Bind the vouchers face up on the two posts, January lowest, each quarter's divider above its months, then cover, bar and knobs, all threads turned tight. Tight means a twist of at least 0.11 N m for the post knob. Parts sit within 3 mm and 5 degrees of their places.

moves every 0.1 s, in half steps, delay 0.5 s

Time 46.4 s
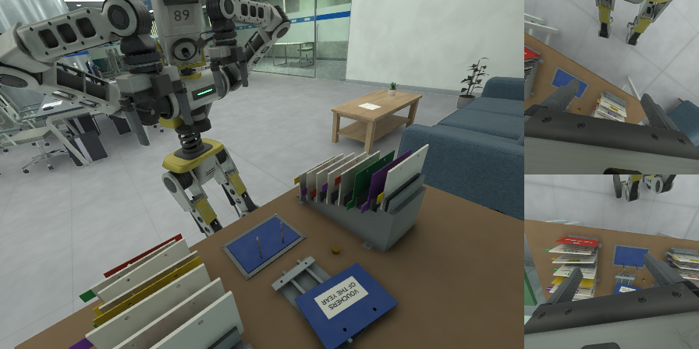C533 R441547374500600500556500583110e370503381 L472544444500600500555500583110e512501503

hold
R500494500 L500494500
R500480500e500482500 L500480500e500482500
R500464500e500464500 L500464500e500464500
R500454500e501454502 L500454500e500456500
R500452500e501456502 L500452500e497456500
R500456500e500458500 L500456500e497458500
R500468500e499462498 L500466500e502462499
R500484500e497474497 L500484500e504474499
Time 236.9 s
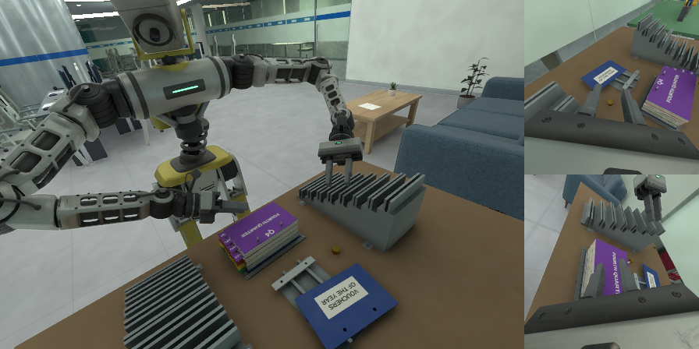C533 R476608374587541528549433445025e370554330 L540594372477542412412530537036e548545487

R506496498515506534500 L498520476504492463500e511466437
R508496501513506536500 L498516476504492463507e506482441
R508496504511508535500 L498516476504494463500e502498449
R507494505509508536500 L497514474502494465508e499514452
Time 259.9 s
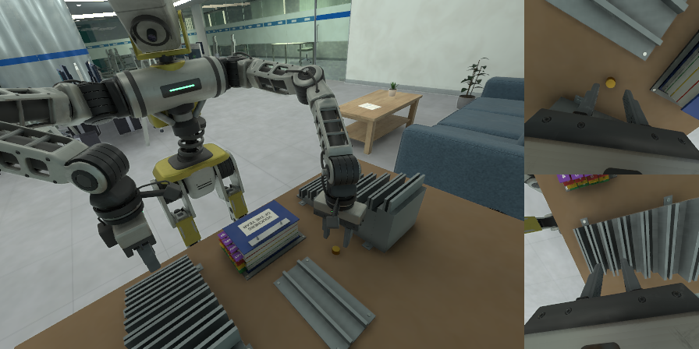C533 R434595325500600500560500420032e366516334 L535628356500600500422500562043e528541421

hold
hold
hold
L500500500500500500462
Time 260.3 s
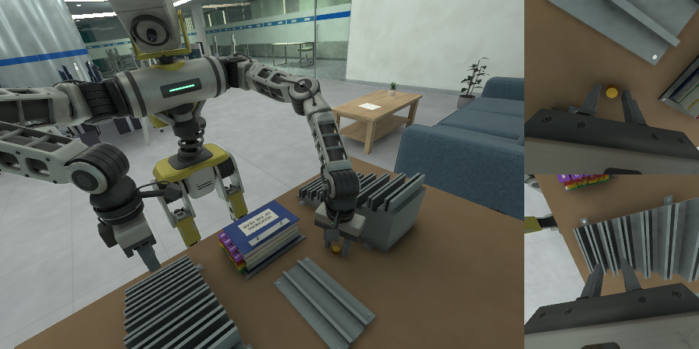C533 R434595325500600500560500420032e366516334 L535636356500600500422500562038e525548419

hold
hold
hold
hold
hold
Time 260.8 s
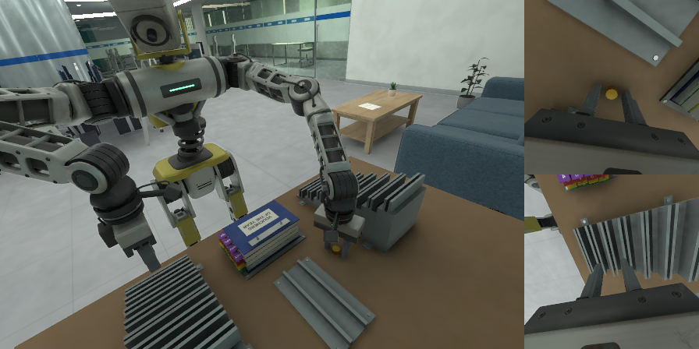C533 R434595325500600500560500420032e366516334 L535636356500600500422500562037e525548419

hold
L500498500
L502490499500498500500
L502478499500494500500
L500462500500490500500
L500446500500486500500
L498428501500480500500
L493414503501474502500e518436516
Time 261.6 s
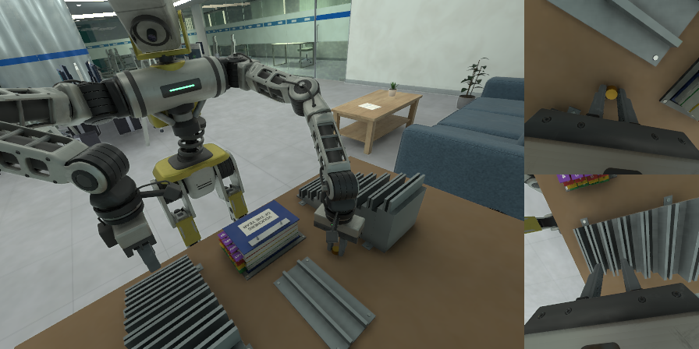C533 R434595325500600500560500420032e366516334 L535636356500600500422500562021e525547419

Re500500500 L479418509501470502500e517434517
L464438516500468500500e514444517
L449464523500466500500e510454515
L438482525500466500500e504462512
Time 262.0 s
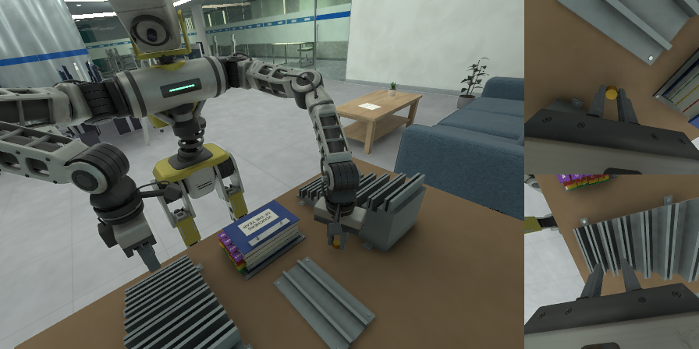C533 R434595325500600500560500420032e366516334 L535626355501600500416501555021e529539421

L430494528500464500500
L427498528501464502500
L429498530501466502500
L429498530500466500500
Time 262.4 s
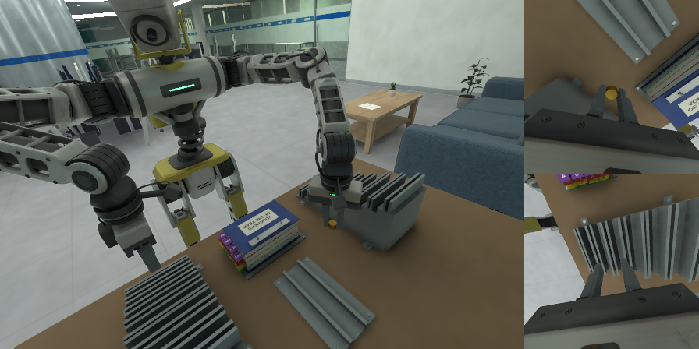C533 R434595325500600500560500420032e366516334 L529611358501600499406501534021e532526425

L435498527500468500500
L442502524500472500500
L459508516500478500500
L481516508501484502500
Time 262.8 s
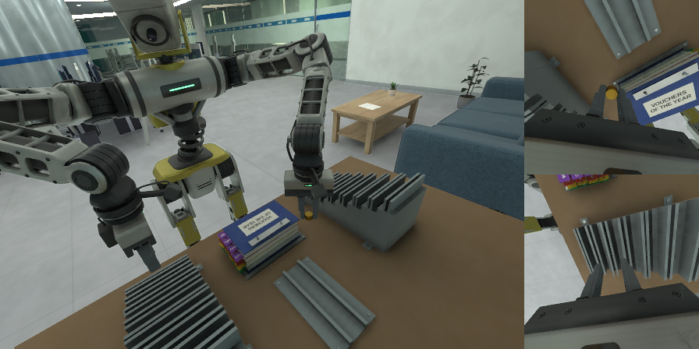C533 R434595325500600500560500420032e366516334 L514609364500600500400500508021e532520426

L493516503
hold
hold
hold
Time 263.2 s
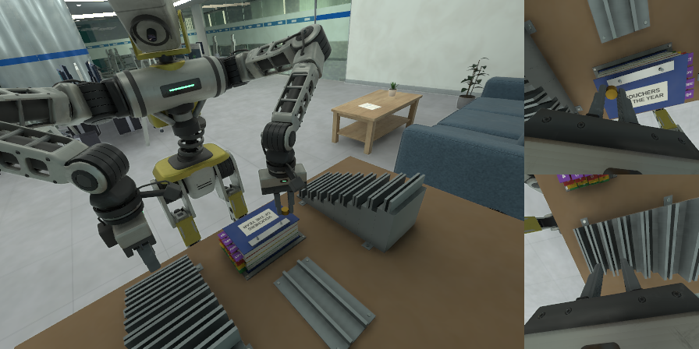C533 R434595325500600500560500420032e366516334 L500609370501600500401501486021e529517424

L502500499500498500500
hold
hold
hold
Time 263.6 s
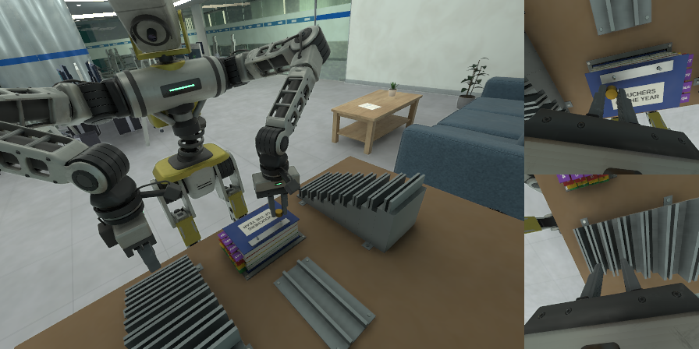C533 R434595325500600500560500420032e366516334 L499612371500600500402500481021e529518423

L501500489
L505502478
L505504478
L505506483499500498500
L502506490
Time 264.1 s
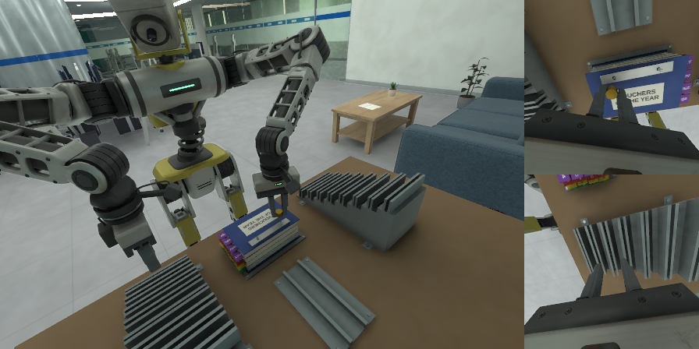C533 R434595325500600500560500420032e366516334 L499612371500600500402500480021e529518423

L500508497
L500508500
L502508499
L502508499
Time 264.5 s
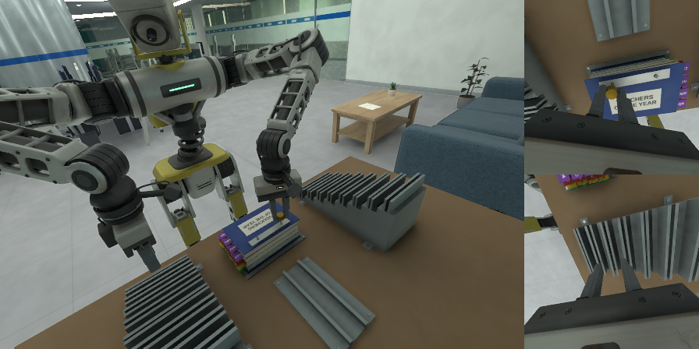C533 R434595325500600500560500420032e366516334 L500613367500600500402500480021e528520421

L500510500
hold
hold
hold
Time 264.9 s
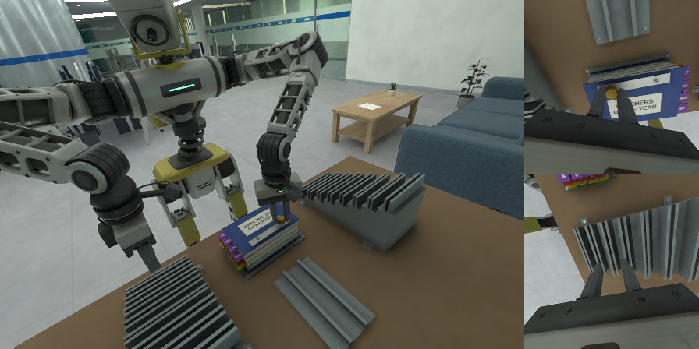C533 R434595325500600500560500420032e366516334 L500614366501600500402501480021e527521420

L500504500500518500500
R500500500 L500504500500540500500
L500504500500570500500
L500504500500596500500e504510502
L500504500500608500500
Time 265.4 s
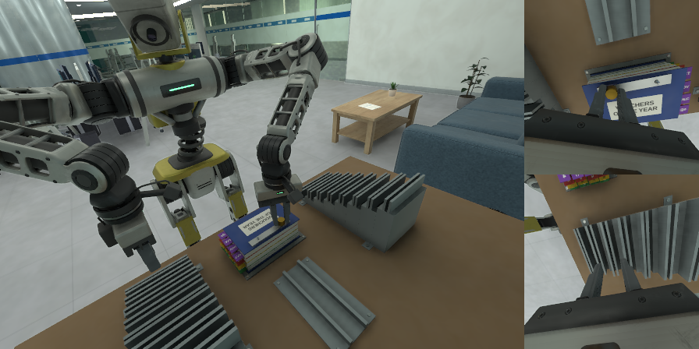C533 R434595325500600500560500420032e366516334 L500615366501600500402501480021e527522420

L500504500500612500500
L500504500500612500500
L500504500500610500500e503512500
L503504500501610502500
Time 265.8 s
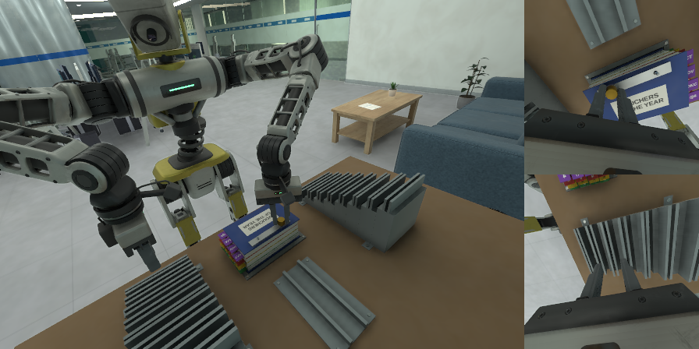C533 R434595325500600500560500420032e366516334 L500615366501600500402501519021e528523421

L502504499500612500500
L502504499500612500500
L502504499500612500500e501506502
L502504499500612500500
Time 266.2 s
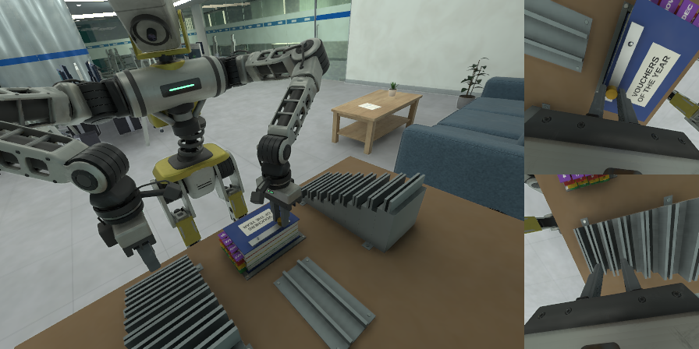C533 R434595325500600500560500420032e366516334 L500615366500600499448501585021e529525422

L502504499500612500500
L502504499500610500500
L502504499500610500500
L502504499500612500500e500502500
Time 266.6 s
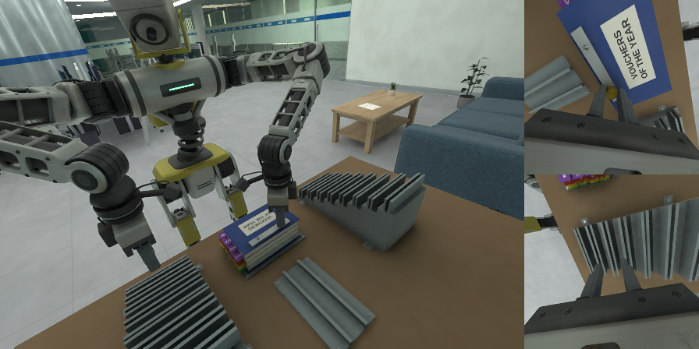C533 R434595325500600500560500420032e366516334 L500615366499600500528500596021e530527423

L502504499500608500500
L502504499500582500500
L502504499500552500500
L502504499500528500500
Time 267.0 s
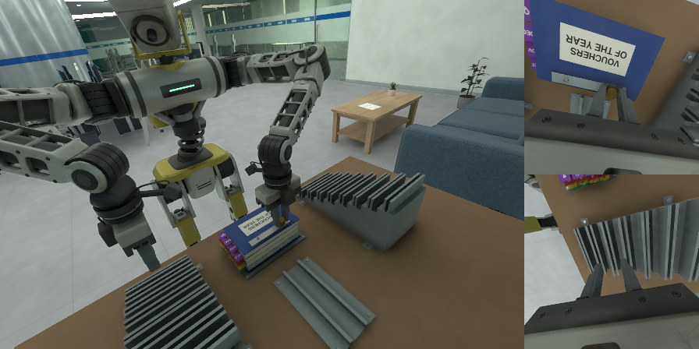C533 R434595325500600500560500420032e366516334 L500615366499600500590500544021e531529423

L500502500
hold
hold
L500502500500500500511
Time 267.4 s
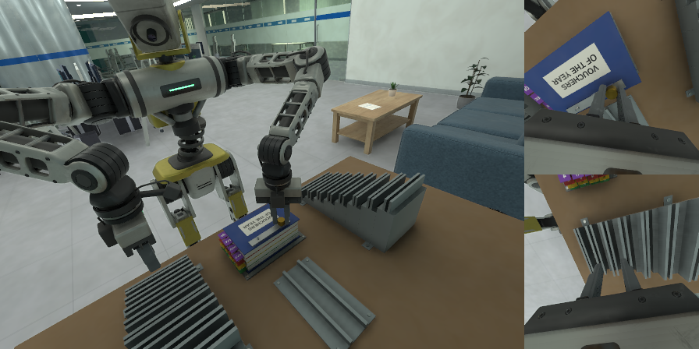C533 R434595325500600500560500420032e366516334 L500615366500600501597500477021e531530423

hold
hold
hold
L500500500500478500500
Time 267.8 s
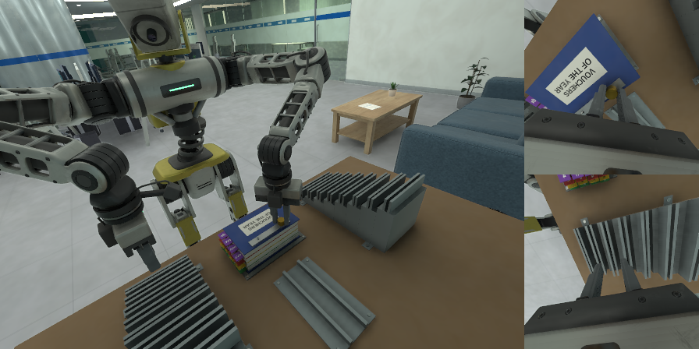C533 R434595325500600500560500420032e366516334 L500615366500600501595500470021e531530423

L499500498500438500500
L499500498500408500500
L500500500500396500500e496492495
L500500500500390500500
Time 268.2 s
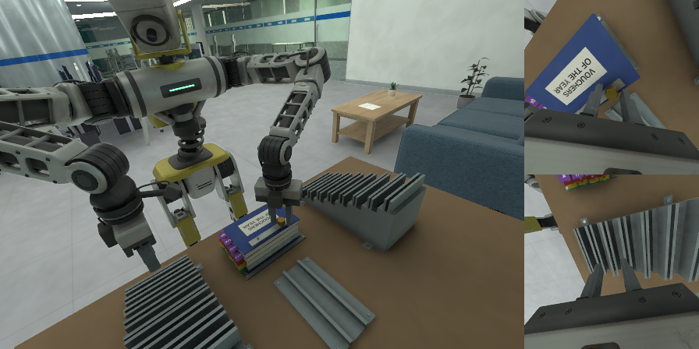C533 R434595325500600500560500420032e366516334 L500615366500600501595500470032e531530423

L500500500500390500500
L500500500500390500500
L502500499500390500500e496486498
L500500500500390500500
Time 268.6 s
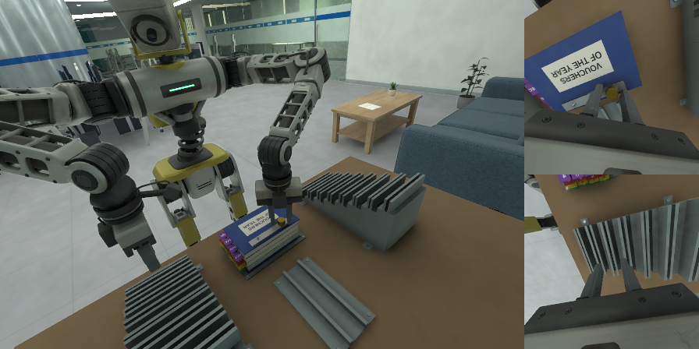C533 R434595325500600500560500420032e366516334 L500616366500600501598500520032e531529423

L500498500500390500500
L500498500500390500500
L500500500500390500500
L500502500500390500500
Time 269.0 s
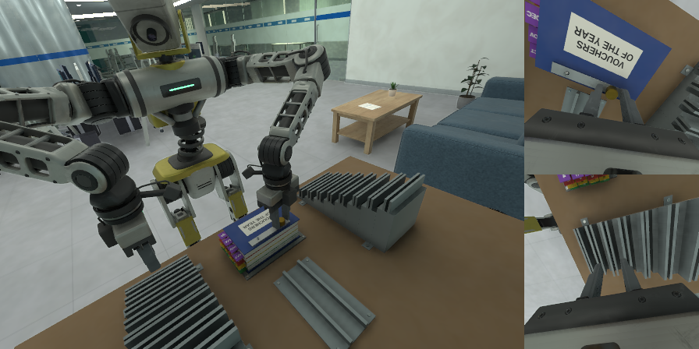C533 R434595325500600500560500420032e366516334 L500616366499600500551500586032e530527422

L500500500499390498500
L500500500500390500500e493484495
L500500500500390500500
L502500499500390500500
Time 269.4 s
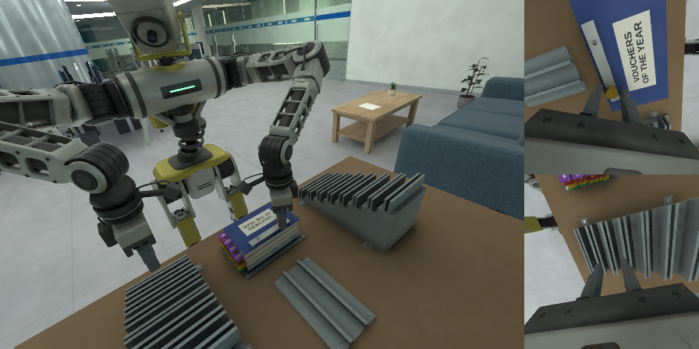C533 R434595325500600500560500420032e366516335 L500615366499600500470500596032e529525422

L500500500500390500500
L500500500500390500500
L500500500500390500500e499498498
L500500500500390500500
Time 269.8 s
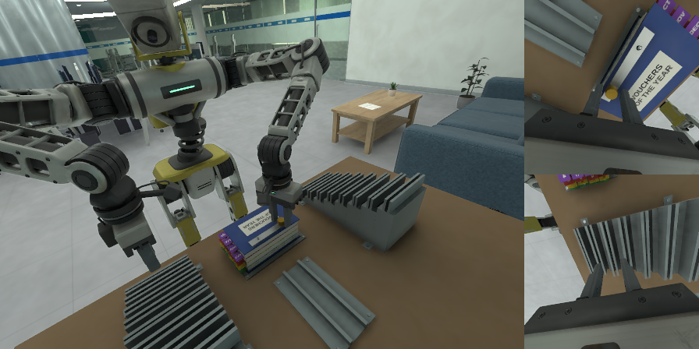C533 R434595325500600500560500420032e366516335 L500615366500600499409500542032e528523421

L500500500500390500500
L500500500500390500500
L500500500500390500500e504510502
L500500500500390500500
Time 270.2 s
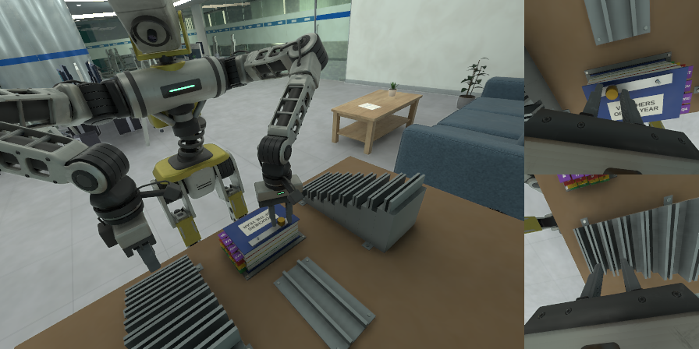C533 R434595325500600500560500420032e366516334 L500615366500600499408500461032e527521420

L501500502500390500500
L500500500500394500500
L498500501500398500500
L500500500500422500500
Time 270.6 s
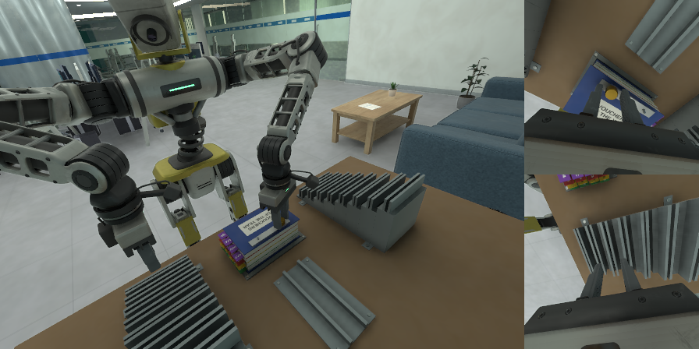C533 R434595325500600500560500420032e366516334 L500615366501600500467500406032e527521420

L500500500500462500500
hold
hold
L500500500500502500468
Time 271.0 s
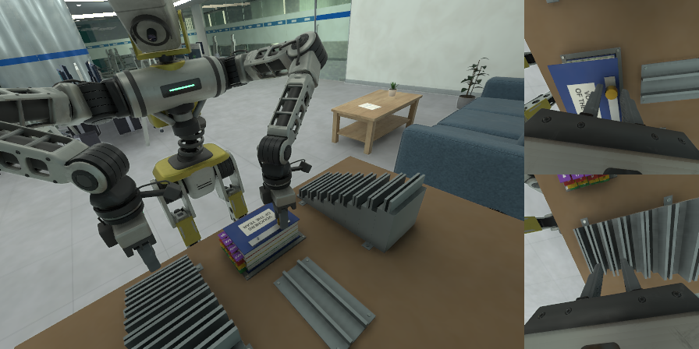C533 R434595325500600500560500420032e366516334 L500616366500600500546500411032e526520419

hold
hold
hold
L500500500500522500500
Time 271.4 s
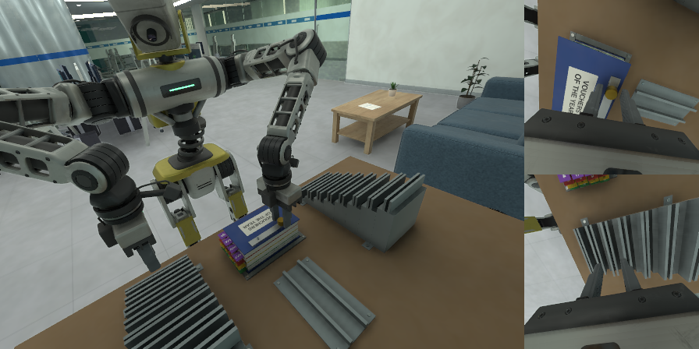C533 R434595325500600500560500420032e366516334 L500615366500600500568500426032e526519419

L500500500500562500500
L500500500501592502500
L500500500500606500500
L500500500500610500500
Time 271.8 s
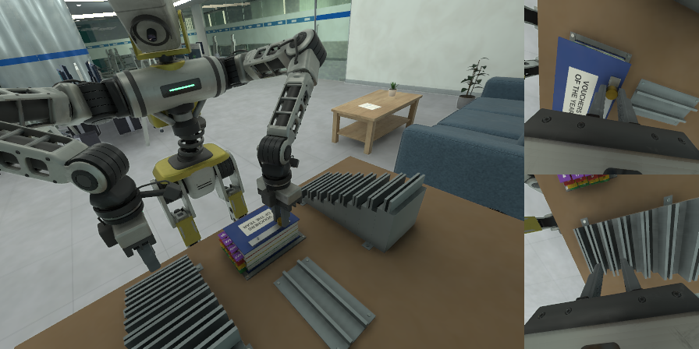C533 R434595325500600500560500420032e366516334 L500615366500600500567500426020e526519419

L500500500500610500500
L500500500500610500500
L500500500500610500500
L500500500500610500500
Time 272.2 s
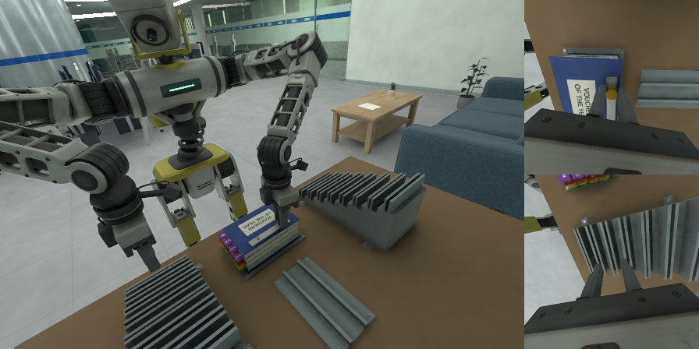C533 R434595325500600500560500420032e366516334 L500615366500600500523500403020e527522420

L500500500500610500500e503502503
L500500500500610500500
L500500500500610500500
L500500500500610500500
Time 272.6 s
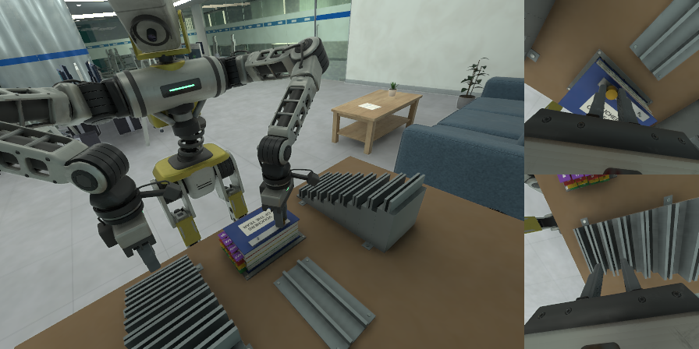C533 R434595325500600500560500420032e366516334 L500616366500600500443500418020e529525421

L500500500500610500500
L500500500500610500500
L501500502500610500500
L501500502500610500500e501500502
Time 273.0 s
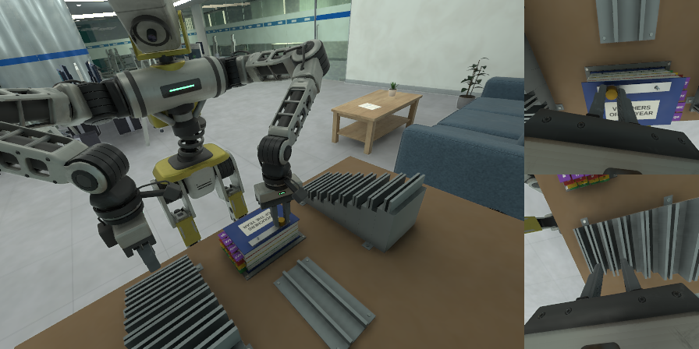C533 R434595325500600500560500420032e366516334 L500616366500600499401500487020e530526422

L501500502500610500500
L500500500500610500500
L502500499500610500500
L502500499500610500500
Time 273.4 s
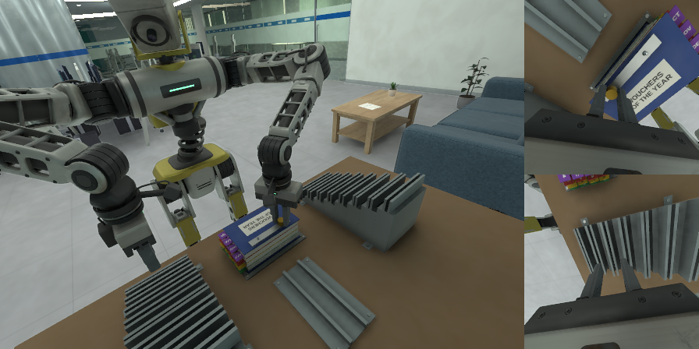C533 R434595325500600500560500420032e366516334 L500616366500600499424500565020e531529423

L502500499500610500500
L502500499500610500500e499500498
L502500499500610500500
L502500499499610498500
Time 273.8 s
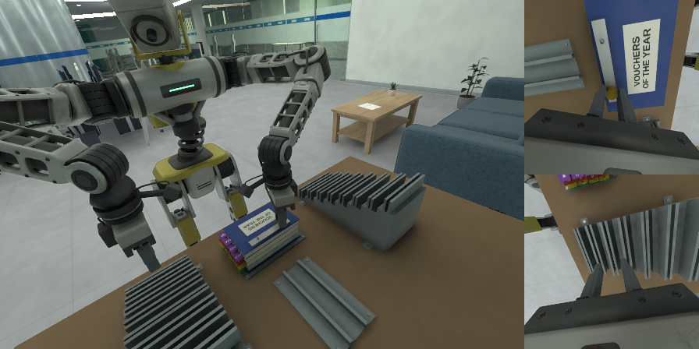C533 R434595325500600500560500420032e366516334 L500616366499600500497500600020e531530423

L502498499499610498500
L502498499500608500500
L502498499500602500500
L502498499500578500500
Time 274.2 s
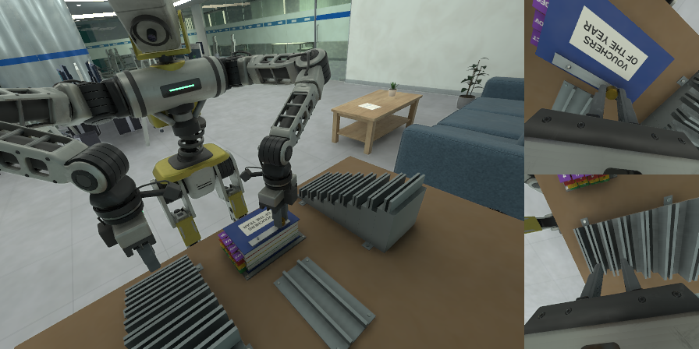C533 R434595325500600500560500420032e366516334 L500616366499600501572500570020e531531423

L500498500500538500500
hold
hold
hold
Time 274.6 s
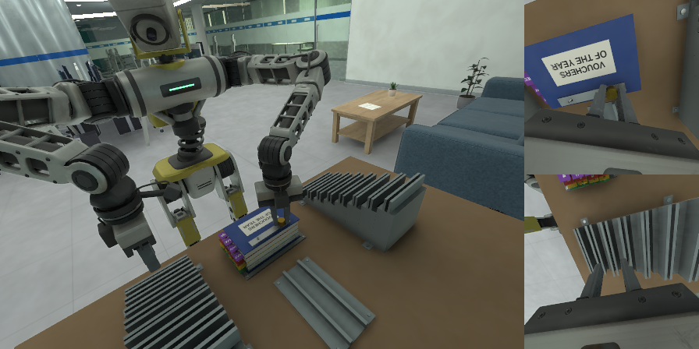C533 R434595325500600500560500420032e366516334 L500616366500600501600500495020e532532424

hold
hold
hold
hold
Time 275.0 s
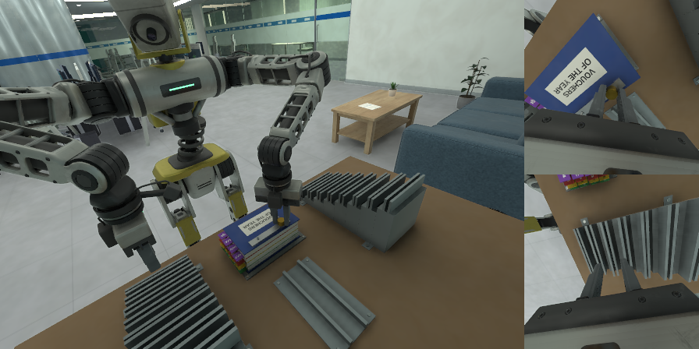C533 R434595325500600500560500420032e366516334 L500616366500600501595500470020e532532424

L500496500500500500512
hold
L500500500
hold
Re498500501 L500502500500478500500e499494498
L500500500500438500500
L498498501500408500500
L498500501500394500500
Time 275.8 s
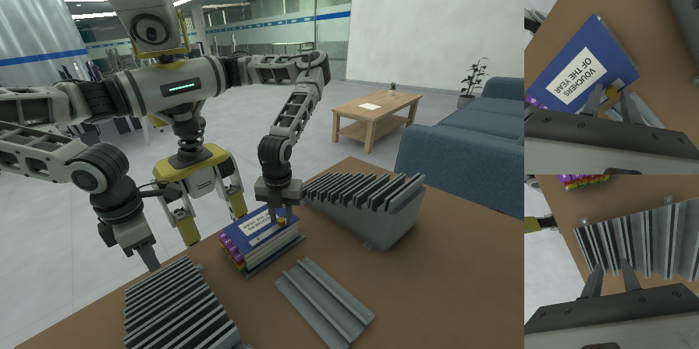C533 R434595325500600500560500420032e366516334 L500615366500600501595500470032e532532424

L500500500500390500500
L500500500500390500500e497492497
L502500499500390500500
L499500498500390500500
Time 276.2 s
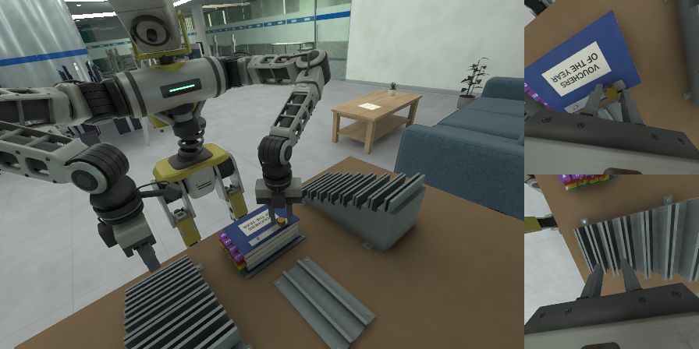C533 R434595325500600500560500420032e366516335 L500615366500600501600500510032e531531424

L500502500500390500500
L500500500500390500500e497492497
L500500500500390500500
L500500500500390500500
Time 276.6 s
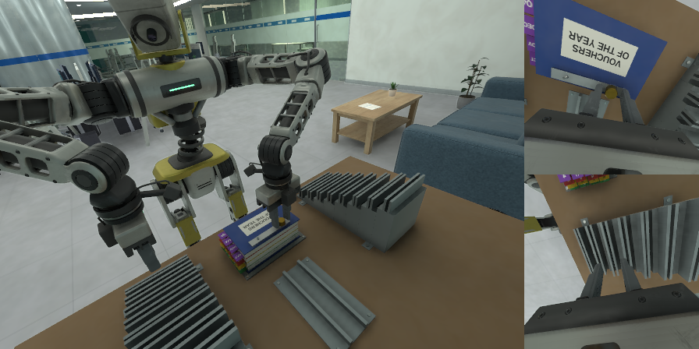C533 R434595325500600500560500420032e366515334 L500615366499600500560500580032e531530423

L500500500500390500500
L500498500499390498500e497486500
L500500500499390498500
L500500500500390500500
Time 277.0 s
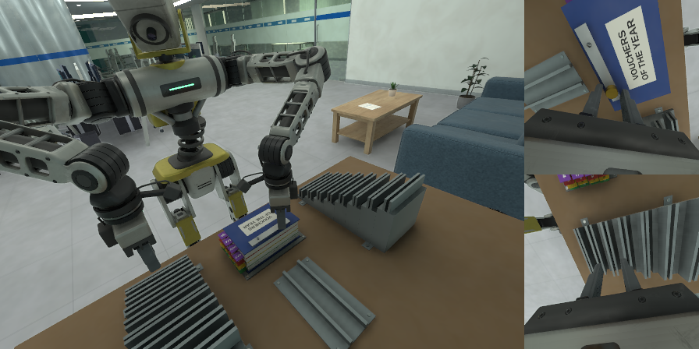C533 R434595325500600500560500420032e367515334 L500615366499600500480500598032e531529423

L500498500500390500500
L500500500500390500500
L500500500500390500500e494492492
L500500500500390500500
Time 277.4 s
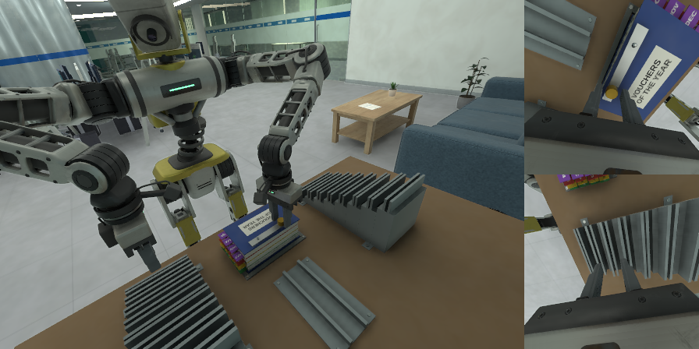C533 R434595325500600500560500420032e366516335 L500615366500600499414501551032e530527423

L500500500500392500500
L500502500500390500500
L500500500500390500500e492488493
L500500500500390500500
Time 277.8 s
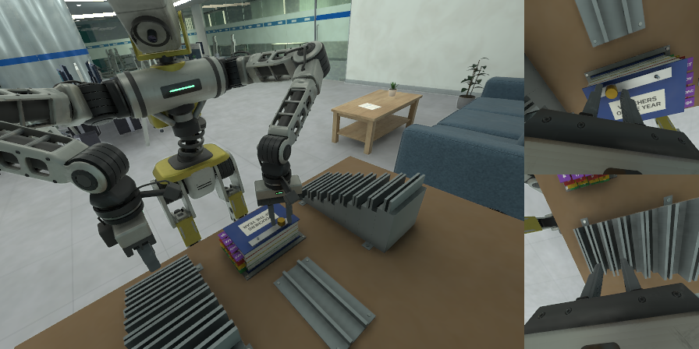C533 R434595325500600500560500420032e366516335 L500615366500600500404500471032e529526422

L500500500500390500500
L500500500500390500500
L500498500500392500500
L500500500500398500500e489482493
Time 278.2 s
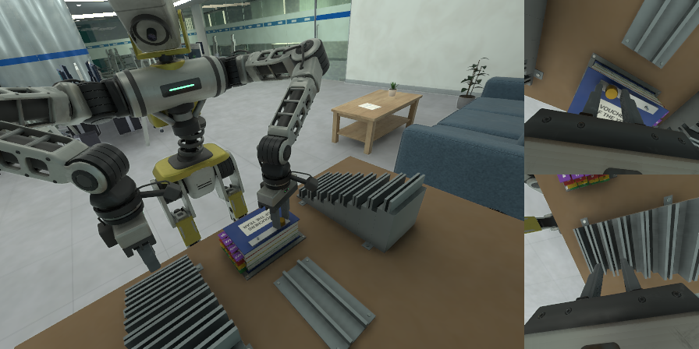C533 R434595325500600500560500420032e366516334 L500615366500600500457500410032e528524421

L500500500500424500500
L500500500500462500500
hold
hold
